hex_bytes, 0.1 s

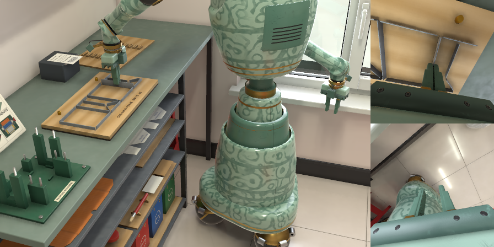R 640 1103 1911, -2 100 0, 78 1 -62, 30. L -268 808 1638, 2 100 -1, 32 0 95, 1. Base. Camera 1652, -1 52 85, 100 2 0

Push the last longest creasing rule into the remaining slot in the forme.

800800800800800800B9E7FF7FA811800800800FFF800800800
